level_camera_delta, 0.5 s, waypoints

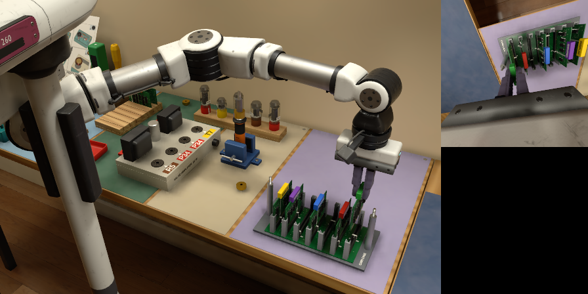R 259 594 722, 0 100 0, -86 0 51, 9. Base. Camera 751, -2 55 83, 100 4 0

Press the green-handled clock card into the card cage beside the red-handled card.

R500545501500500500491 B500500500
